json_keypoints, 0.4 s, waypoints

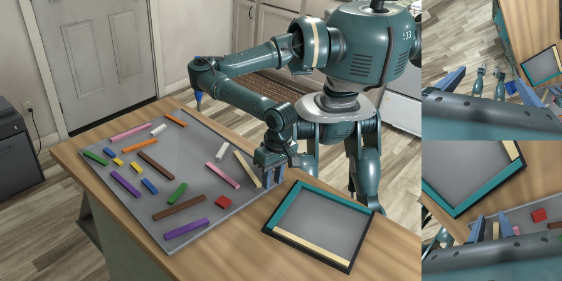R 362 -382 923, 0 0 -100, 42 -91 0, 30. L 497 79 1182, 0 0 -100, 0 -100 0, 110. Base. Camera 1068 -653 1602, -80 12 -59, 14 99 0
{"right": {"points": [361.5, -381.3, 1043.4, 351.3, -359.0, 923.2, 372.1, -404.6, 923.5]}, "left": {"points": [496.8, 79.1, 1301.8, 496.8, 14.0, 1181.8, 496.7, 144.0, 1181.7]}, "base": [0.0, 0.0, 0.000]}

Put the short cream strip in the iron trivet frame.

{"right": {"points": [272.0, -410.6, 1031.6, 265.3, -385.7, 911.8, 277.5, -434.2, 911.5]}, "left": {"points": [496.5, 79.1, 1301.9, 496.6, 14.1, 1181.9, 496.6, 144.1, 1181.9]}}
